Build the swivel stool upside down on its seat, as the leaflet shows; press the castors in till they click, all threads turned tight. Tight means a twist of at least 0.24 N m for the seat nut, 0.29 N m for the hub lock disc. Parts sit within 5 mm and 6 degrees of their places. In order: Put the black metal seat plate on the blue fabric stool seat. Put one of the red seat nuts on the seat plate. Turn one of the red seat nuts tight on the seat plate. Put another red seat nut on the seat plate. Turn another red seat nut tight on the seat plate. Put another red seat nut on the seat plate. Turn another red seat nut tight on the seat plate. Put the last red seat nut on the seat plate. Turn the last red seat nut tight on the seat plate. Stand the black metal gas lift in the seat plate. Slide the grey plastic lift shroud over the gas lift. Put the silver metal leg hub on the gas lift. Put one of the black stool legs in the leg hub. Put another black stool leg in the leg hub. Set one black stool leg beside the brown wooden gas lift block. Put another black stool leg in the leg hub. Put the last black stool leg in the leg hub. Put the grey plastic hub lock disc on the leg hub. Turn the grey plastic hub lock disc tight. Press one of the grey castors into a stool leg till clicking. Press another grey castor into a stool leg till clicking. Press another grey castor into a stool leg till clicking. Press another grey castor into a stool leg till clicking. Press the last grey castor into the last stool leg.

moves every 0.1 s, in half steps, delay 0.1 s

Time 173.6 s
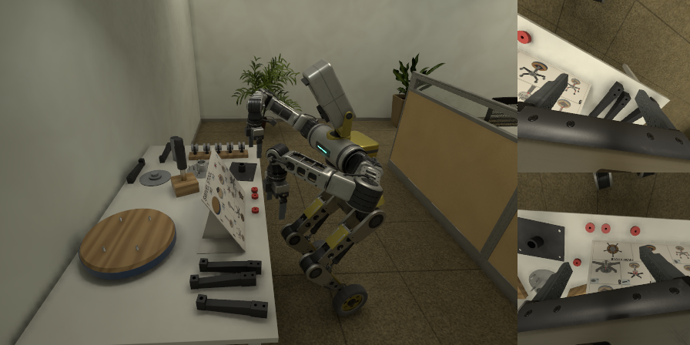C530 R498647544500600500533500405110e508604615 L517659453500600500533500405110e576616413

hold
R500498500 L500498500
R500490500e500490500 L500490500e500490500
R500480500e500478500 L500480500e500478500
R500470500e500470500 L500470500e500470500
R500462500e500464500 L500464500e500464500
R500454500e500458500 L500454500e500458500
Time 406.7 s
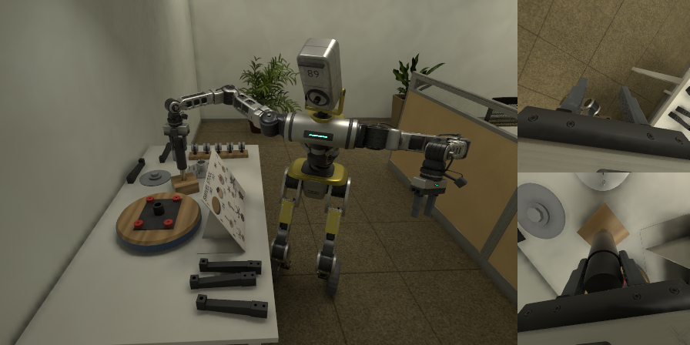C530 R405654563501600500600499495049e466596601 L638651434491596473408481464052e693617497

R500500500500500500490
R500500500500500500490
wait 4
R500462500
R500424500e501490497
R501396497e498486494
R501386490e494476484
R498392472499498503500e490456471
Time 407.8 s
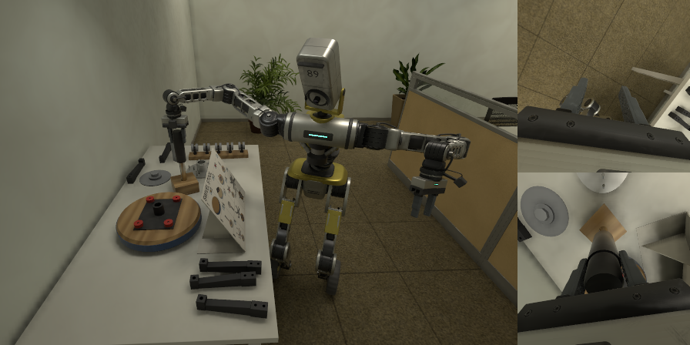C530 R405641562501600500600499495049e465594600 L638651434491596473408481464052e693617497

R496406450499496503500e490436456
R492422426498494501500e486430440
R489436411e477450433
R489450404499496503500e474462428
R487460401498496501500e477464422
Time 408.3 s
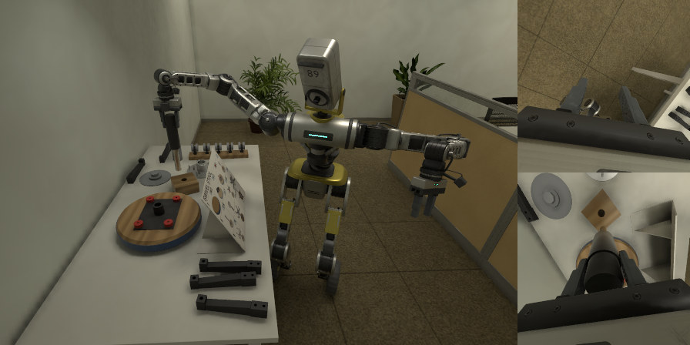C530 R403618547501600500600499498049e461579586 L638651434491596473408481464052e693617497

R484470397498496501500e475472416
R482482397499494503500e474482411
R482494397e479488408
R482502397498496501500e482492404
R484516397498496501500
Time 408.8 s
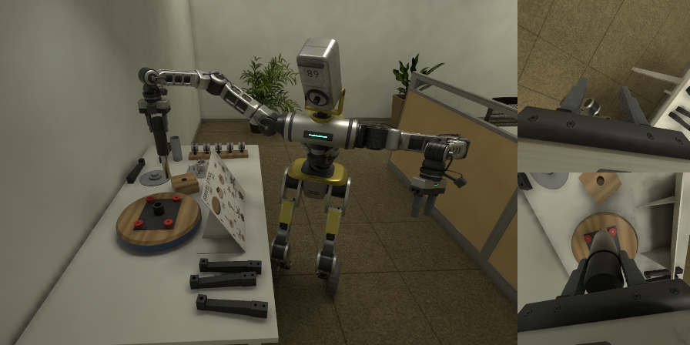C530 R398614520501600500600499502049e454573563 L638651434491596473408481464052e693617497

R485530402499496503500
R488542410501494502500
R490546420
R494528451
R499502484
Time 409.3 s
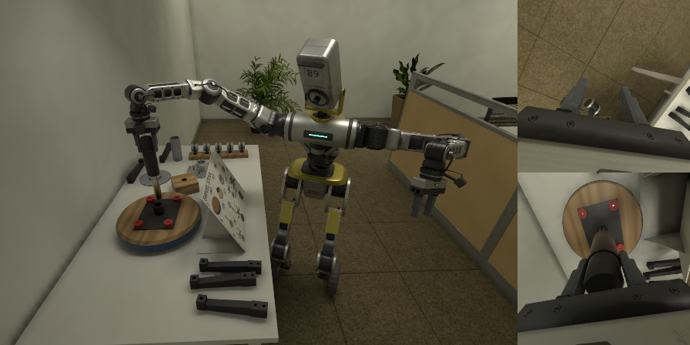C530 R395625494501600500600499506049e450577538 L638651434491596473408481464052e693617497

hold
hold
hold
hold
R503490501
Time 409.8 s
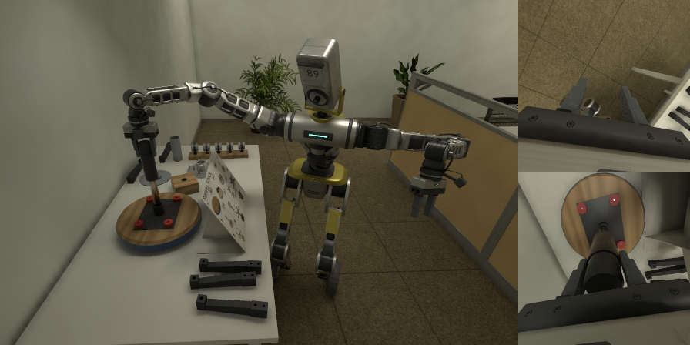C530 R394626492501600500600499506049e450578536 L638651434491596473408481464052e693617497

R503488501
hold
hold
hold
R521494503499500510500
R538494503498498523500
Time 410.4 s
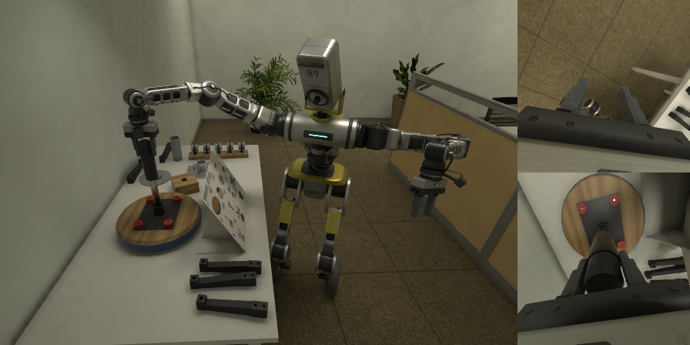C530 R394626492501600500600499506049e451577536 L638651434491596473408481464052e693617497

R548492504498498526500
R552492502498500526500
R549496501497500524500
R534506504498500516500
R516518502501500509500
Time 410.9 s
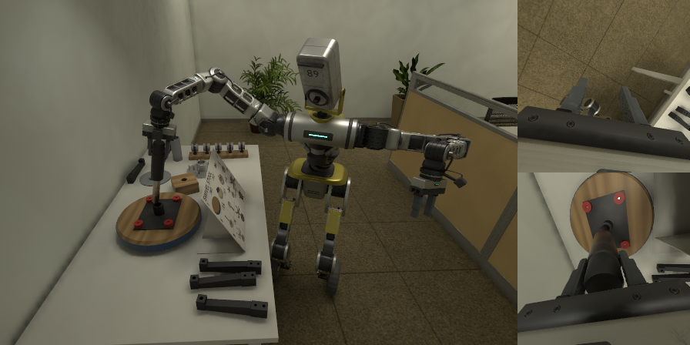C530 R406627492477597498597523506049e457567554 L638651434491596473408481464052e693617497

R504520499501500504500
R504512499
R513500501
R513494501500500500500
R492488498501500490500
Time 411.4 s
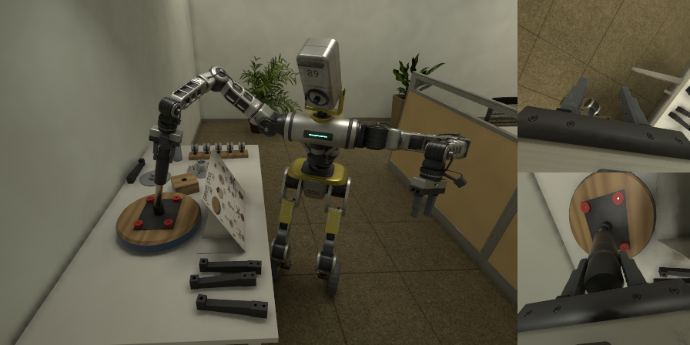C530 R409632493474596499596526506049e457567556 L638651434491596473408481464052e693617497

R467486498502500477500
R456490498501500473500
R454494499502500474500
R456498498502500477500
R463502498501500480500
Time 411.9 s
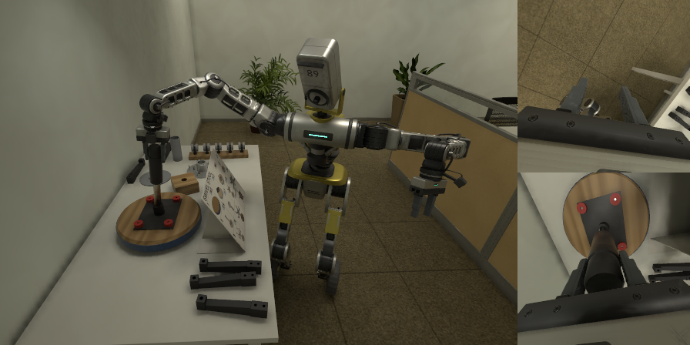C530 R400630492491600500599509506049e452573547 L638651434491596473408481464052e693617498

R478500500
hold
hold
R500508500
R500526500
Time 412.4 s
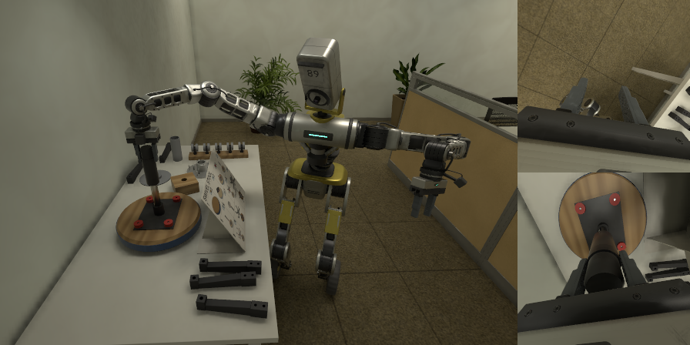C530 R395631492500600500600500506049e450578538 L638651434491596473408481464052e693617498

R500530500
R500522500
R501516502
R501512502
R500504500
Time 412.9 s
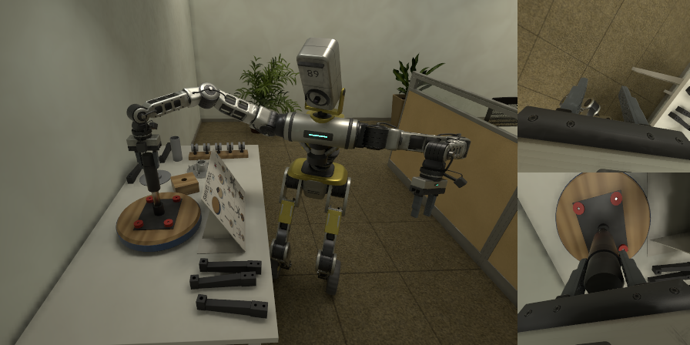C530 R395640492500600500600500506049e448580539 L638651434491596473408481464052e693617497

hold
hold
hold
R500506500500500500523
hold
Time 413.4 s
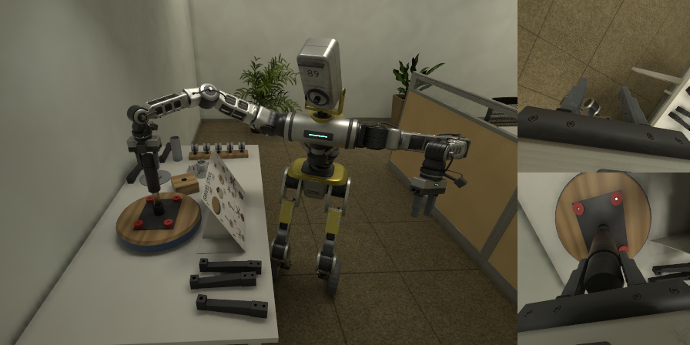C530 R395640492500600500600500506049e448581539 L638651434491596473408481464052e693617497

R500504500
hold
hold
hold
hold
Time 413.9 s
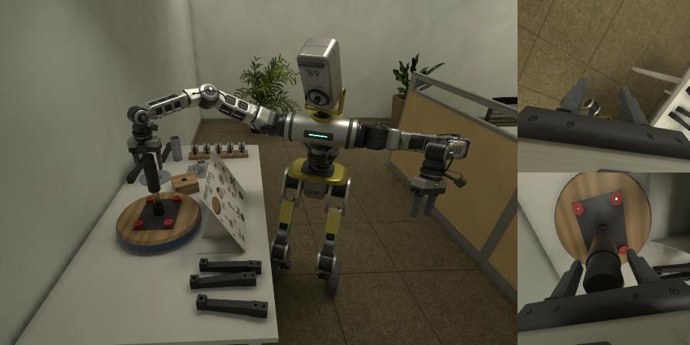C530 R395641492500600500600500506072e448581539 L638651434491596473408481464052e693617497

hold
R500502500
R500504500
hold
hold
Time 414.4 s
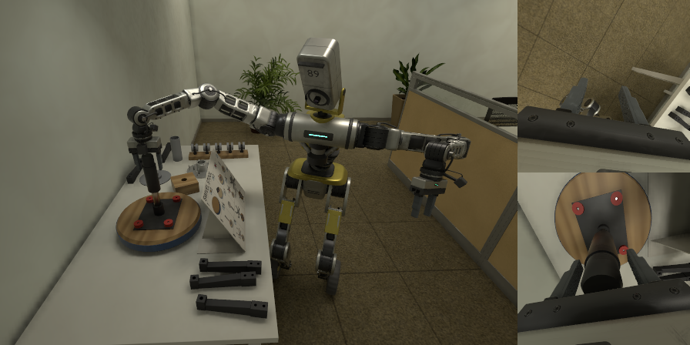C530 R395641492500600500600500506072e448581539 L638651434491596473408481464052e693617497

hold
hold
R499464498500500500510
R501428504
R514424532507496500500
R523444564517494501500e513470544
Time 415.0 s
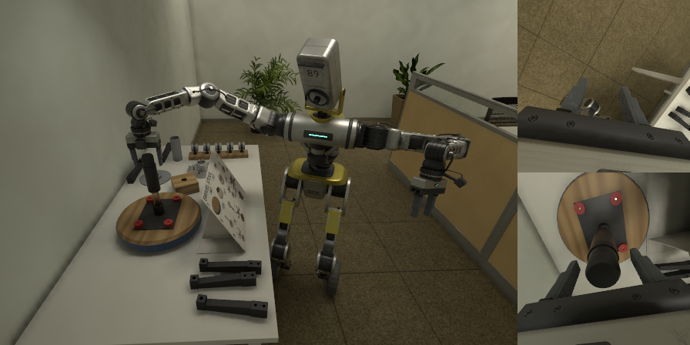C530 R395634492500600500600500506082e449579538 L638651434491596473408481464052e693617497

R532468587521494503500e512474572
R537488598523492502500
R542496602523492502500
R540498603523494502500
R539498606524494503500
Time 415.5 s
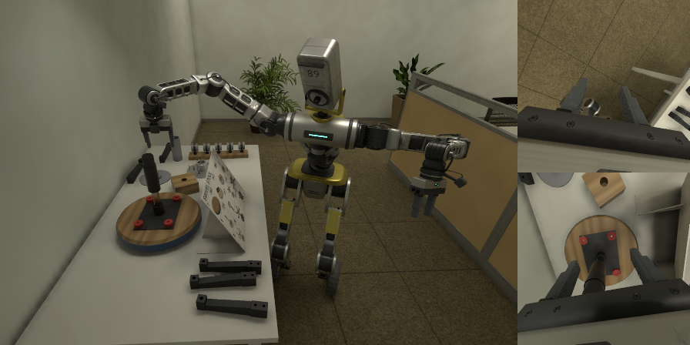C530 R403625515497598518599500513082e454572558 L638651434491596473408481464052e693617497

R537498605524492503500
R535500606526492502500
R531504607526494502500
R523508607524494503500
R516512607522492504500
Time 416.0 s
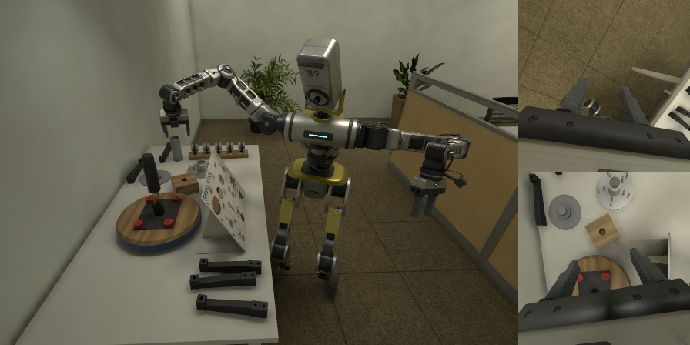C530 R413626544492592539598500520082e464567576 L638651434491596473408481464052e693617497

R504520608522492504500
R493526605522494504500e524508539
R480534600522494504500e508524538
R470544592523492506500e498520523
R465550588523492506500e493514507
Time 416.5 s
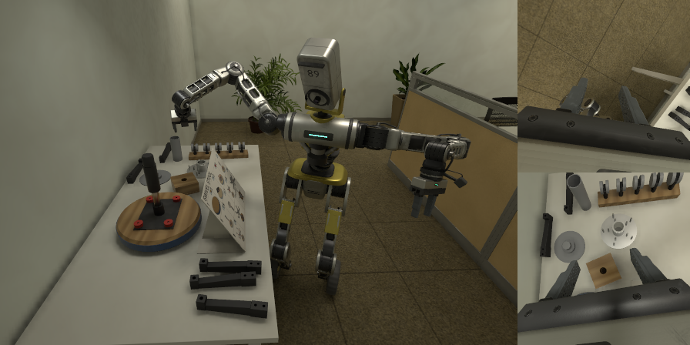C530 R413632573485582556597500526082e472568588 L638651434491596473408481464052e693617497

R462554583523494506500
R460556580522494507500
R458558578522492507500
R456562575523492509500
R455562573521492510500e458528477
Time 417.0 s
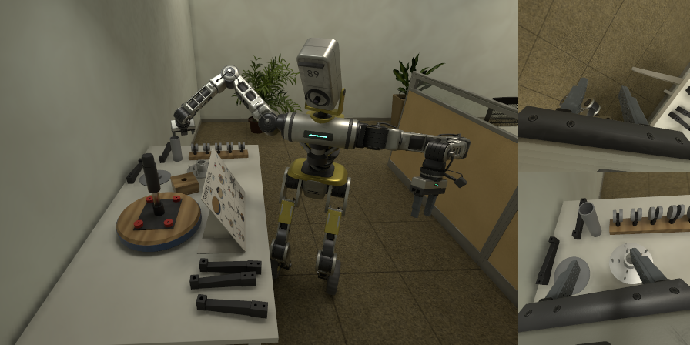C530 R402647596476567570595499533082e468572589 L638651434491596473409481464052e693617497

R454562572521492510500
R456562570521492510500
R456564570521492510500
R454564572520492508500
R455558573517494508500
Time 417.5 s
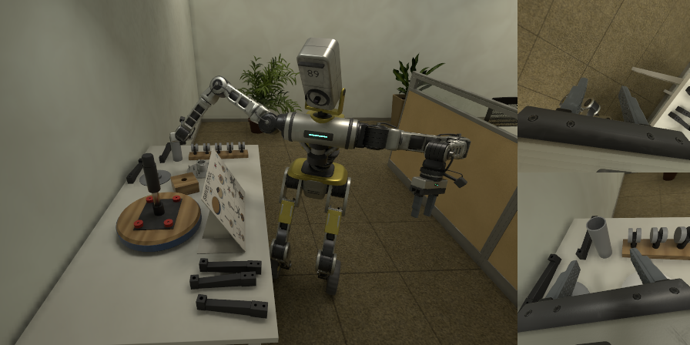C530 R390664616466549580592499539082e456584583 L638651434491596473408481464052e693617497

R458550571514496507500
R472528545508496504500
R490508514502498503500
hold
hold
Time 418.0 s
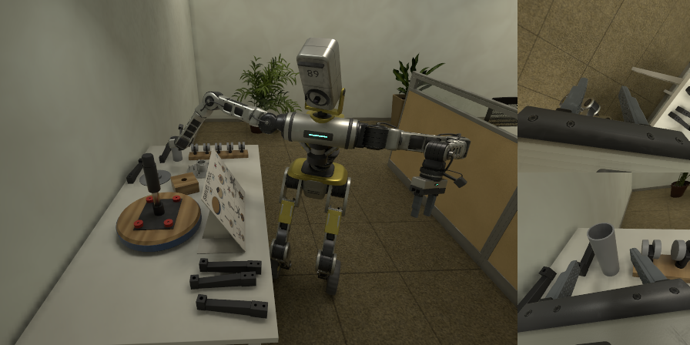C530 R382674630461539583590499543082e449597579 L638651434491596473409481464052e693617497

hold
hold
R482520538
R466538575
R462540580
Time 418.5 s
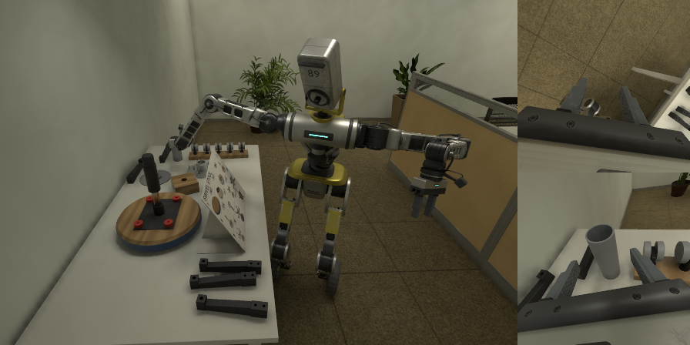C530 R380677635461539583591500542082e448600578 L638651434491596473408481464052e693617497

R467530570500500500500
R473522554
R478518539
R483514526
R492506513
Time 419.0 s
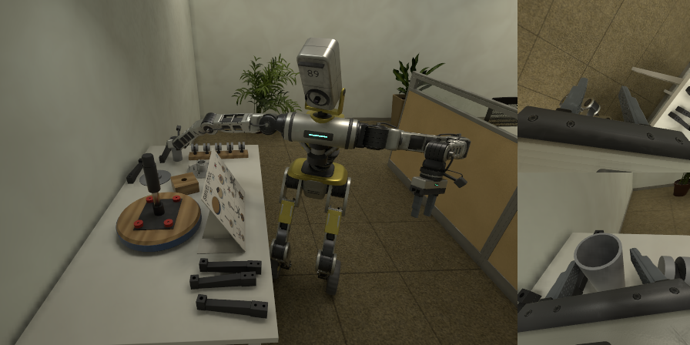C530 R372685651461539583591500542082e445623572 L638651434491596473408481464052e693617497

R498502504
hold
hold
R500498500500500500495
hold
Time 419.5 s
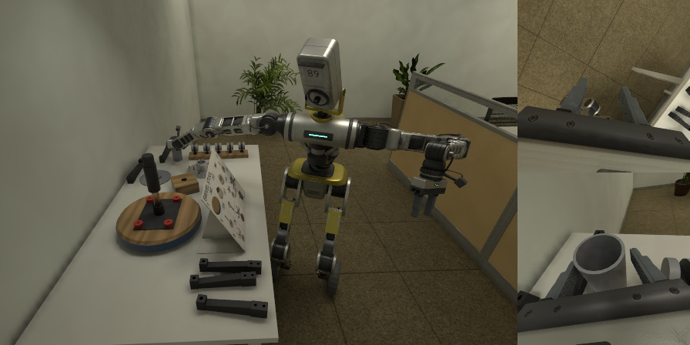C530 R371685652461539583591500542082e446628572 L638651434491596473409481464052e693617497

R500500500500500500495
hold
R500500500500500500495
hold
R500500500500500500495
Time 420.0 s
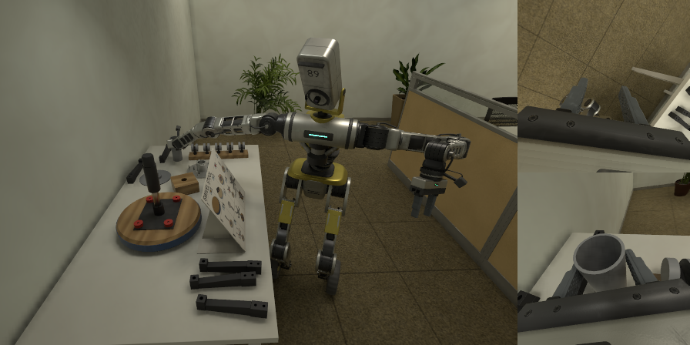C530 R371685652461539583591500542067e446628572 L638651434491596473408481464052e693617497

hold
R500500500500500500495
hold
R500500500500500500495
hold
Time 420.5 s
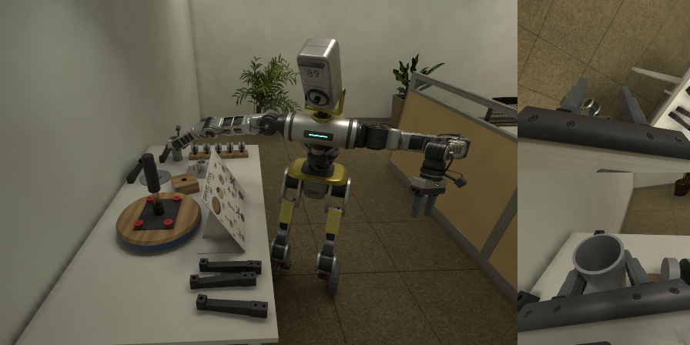C530 R371685652461539583591500542058e446628572 L638651434491596473408481464052e693617497

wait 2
R501462497
R502428492
R507422474e506386523
R506438448e513398520
R501438430
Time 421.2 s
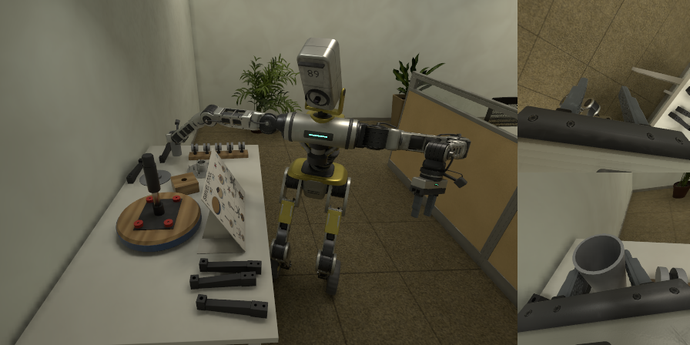C530 R372674649462540583591500542058e445611575 L638651434491596473408481464052e693617497

R504434423
R507434416
R508434415
R510440414496488493500
R511446411488472482500
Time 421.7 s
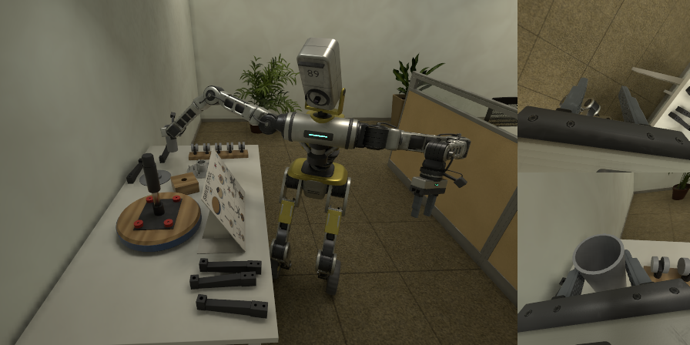C530 R374656627461539583590500543058e451589577 L638651434491596473408481464052e693617497

R516450408485460474500
R519454406482452473500
R524458402482446473500
R527460400483444475500
R529462399486442478500
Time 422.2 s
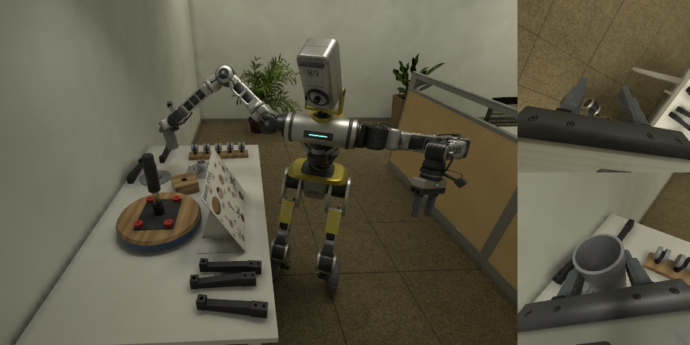C530 R378642601443559558567491574058e467567581 L638651434491596473408481464052e693617497

R533464398485440481500
R534470407487444484500e561506563
R530474420489452491500e547550592
R527478429490458492500e532568587
R530476422489454495500e524572573
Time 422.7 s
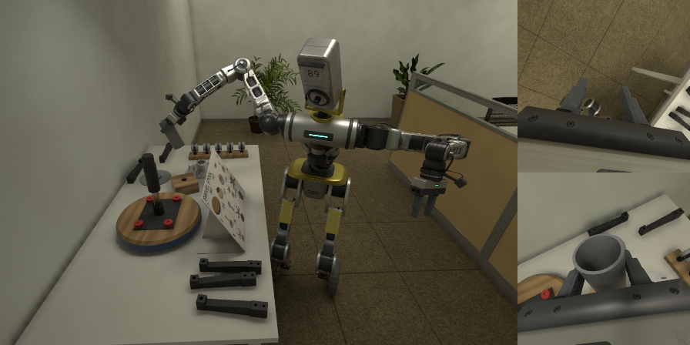C530 R387632576434573518520495598058e484565595 L638651434491596473408481464052e693617497

R539472407489444498500e518574563
R543468399488440501500e509586557
R545466395487440502500e491604547
R548466396486438507500e475614531
R549466397485440510500e469612518
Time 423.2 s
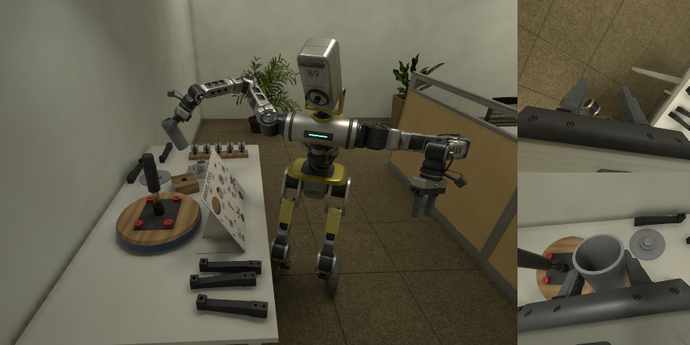C530 R398624551436573476470505595058e487588612 L638651434491596473408481464052e693617497

R549466397484442513500e462594501
R551466396483442518500e469568494
R553466400481444522500e474552491
R554466401479444523500e469546487
R554468401479448523500e463542477
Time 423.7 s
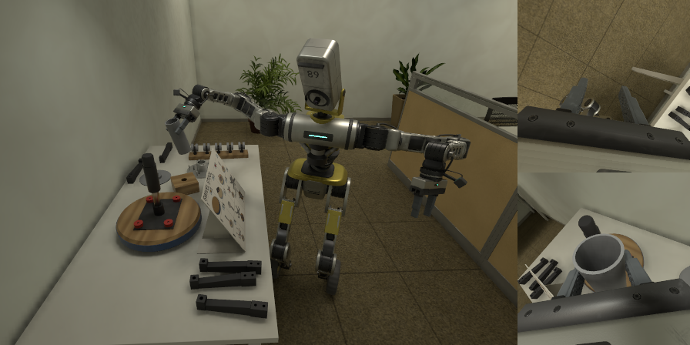C530 R412615523452557434423508563058e478611613 L638651434491596473409481464052e693618497

R555468403479454523500e464526476
R555470406485468517500e464498476 Le500500500
R553474410e456474470
R538482434498498501500e464478471
R514490471e485486488
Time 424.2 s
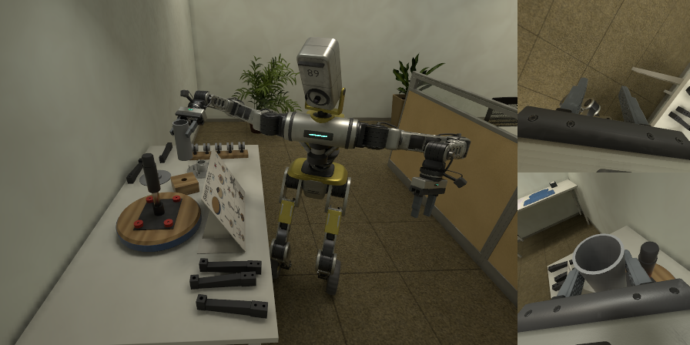C530 R427606497470540413405500533058e468614606 L638651434491596473408481464052e693617498

R502498496e498494497
Re501500502
hold
R498500501
R484480498501500502500
